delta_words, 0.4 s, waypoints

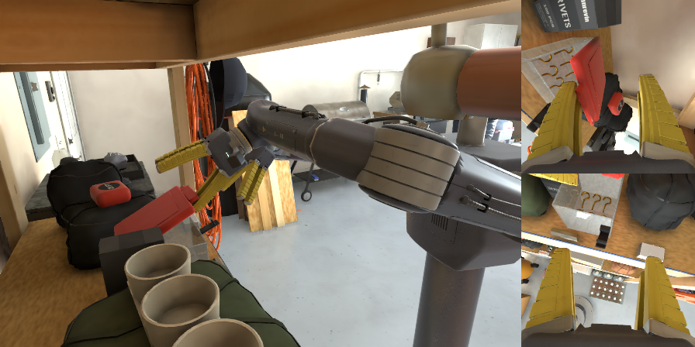R -93 305 780, -58 71 -40, -56 0 83, 107. L -186 225 622, -81 51 -28, -46 -86 -23, 93. Camera 436, -1 31 95, 100 3 0

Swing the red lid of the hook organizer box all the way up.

R right 0 tipaway 0 open 3 L left 43 up 66 near 23 cw 8 tipleft 9 close 1
